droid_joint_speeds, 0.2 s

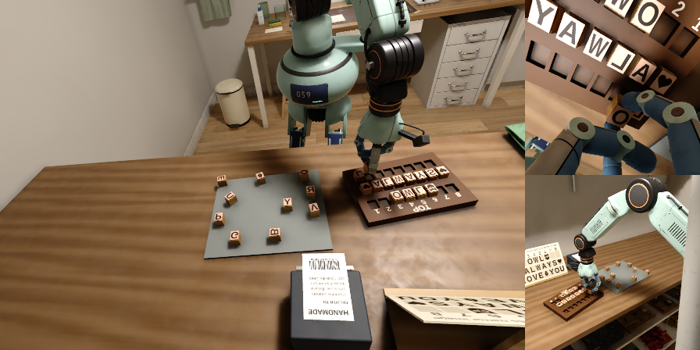R joints -27 43 86 -6 46 95, 493 252 883, -1 -3 -100, 43 -90 2, 30, tips 0 28 103, 18 9 147, -18 10 147. Torso joints 289. Camera 1024 230 1356, -64 -35 -68, -32 93 -17

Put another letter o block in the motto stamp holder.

[0.01, 0.06, 0.02, 0.01, -0.12, 0.02, 0.90, 0.000, 0.000, 0.000, 0.000, 0.000, 0.000, 0.000, 0.000, 0.000, 0.000]
